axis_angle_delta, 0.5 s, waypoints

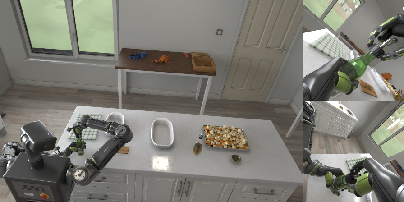R 432 -43 192, 1 0 -100, 68 73 1, 32, tips 15 24 124, 24 72 126, 7 71 125, -10 40 66, -21 39 60. L 433 -70 76, 26 -96 -9, -97 -26 -2, 17, tips 15 -33 123, 21 -70 124, 5 -60 124, -12 -65 121, -27 -79 108. Base. Camera -673 -598 1367, 81 4 -59, 9 -99 6

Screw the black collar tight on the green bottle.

right position: -0.2 -0.2 0.0; rotation: 0.00 0.01 -1.00 34.0; gripper: 1.3; thumb: 0.4 3.4 -1.3; index: -0.2 -2.1 -0.6; middle: -0.1 -1.9 -0.8; ring: 0.0 0.0 -0.5; little: 0.1 0.1 -0.5
left position: 0.0 0.0 0.0; rotation: -0.09 0.97 -0.20 0.3; gripper: 0.2; thumb: 0.2 -2.3 -0.8; index: 0.0 0.8 0.0; middle: 0.0 0.6 -0.2; ring: 0.0 0.5 -0.2; little: 0.1 0.2 0.0
base: 0.0 0.0 0.0
